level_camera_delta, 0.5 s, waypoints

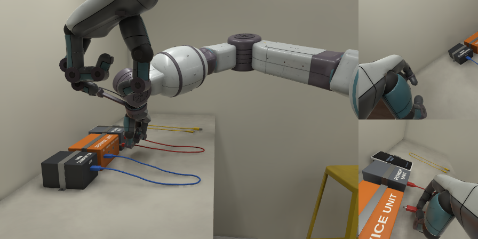R -153 304 939, -17 98 6, 30 0 95, 0, tips 24 46 133, 28 66 135, 9 55 82. L -105 63 433, 0 100 0, 99 0 -17, 16, tips 24 -32 133, 25 -84 135, 9 -54 93. Base. Camera 337, 0 22 98, 100 0 0

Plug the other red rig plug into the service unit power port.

R495500502500501500500t500503498i500497499m500500500 L500500500500500500501t500501500i500500500m500500500 B500500500
